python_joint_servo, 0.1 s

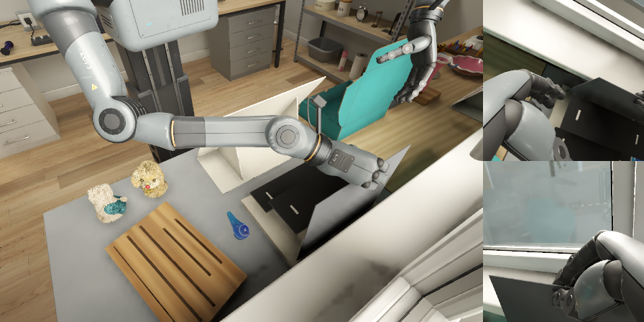R joints 34 12 -46 76 -2 -26 89, 680 111 257, 25 73 -64, 96 -11 25, 0, tips 17 40 123, 24 53 125, 6 50 124, -13 47 121. L joints 43 81 -48 76 -61 67 -135, 583 310 354, -21 -80 -56, -69 -29 67, 96, tips 17 13 122, 29 -106 123, 6 -107 125, -18 -107 121. Torso joints 794. Base. Camera 755 -336 665, -51 45 -73, 66 75 0
right.servo_j([0.593, 0.208, -0.804, 1.325, -0.034, -0.453, 1.546])
right.gripper.move(0.000)
right.move_thumb(0.017, 0.040, 0.123)
right.move_index(0.024, 0.053, 0.125)
right.move_middle(0.006, 0.050, 0.124)
right.move_ring(-0.013, 0.047, 0.121)
left.servo_j([0.743, 1.408, -0.839, 1.319, -1.071, 1.167, -2.355])
left.gripper.move(0.096)
left.move_thumb(0.017, 0.013, 0.122)
left.move_index(0.029, -0.106, 0.123)
left.move_middle(0.006, -0.107, 0.125)
left.move_ring(-0.018, -0.107, 0.121)
torso.move(0.794)
base.move(0.000, 0.000, 0.000)

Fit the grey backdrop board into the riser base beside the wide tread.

right.servo_j([0.604, 0.207, -0.802, 1.308, -0.024, -0.445, 1.543])
right.move_thumb(0.023, 0.077, 0.101)
right.move_index(0.022, 0.030, 0.112)
right.move_middle(0.006, 0.038, 0.117)
right.move_ring(-0.012, 0.041, 0.118)
left.move_index(0.029, -0.107, 0.124)
